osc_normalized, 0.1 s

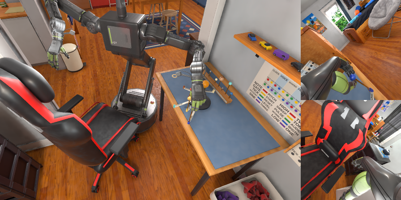R 380 -289 989, 0 0 -100, 100 0 0, 96, tips 15 -12 123, 21 106 124, 4 106 125, -13 107 122, -28 104 102. L 432 582 892, 21 8 -98, -94 -28 -22, 15, tips 15 -30 124, 23 -62 124, 6 -59 126, -10 -44 56, -22 -42 51. Base. Camera 1065 530 1604, -64 -21 -74, -30 95 -1

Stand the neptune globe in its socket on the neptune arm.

[0.000, 0.000, 0.000, 0.000, 0.000, 0.000, -1.00, 0.000, 0.000, 0.000, 0.000, 0.000, 0.000, 0.000, 0.000, 0.000, 0.000, 0.000, 0.000, 0.000, 0.000, 0.000, -0.001, -0.006, -0.010, 0.000, 0.000, 0.000, 1.00, 0.000, 0.000, 0.000, 0.000, 0.000, 0.000, 0.000, 0.000, 0.000, 0.000, 0.000, 0.000, 0.000, 0.000, 0.000, 0.000, 0.000, 0.000]
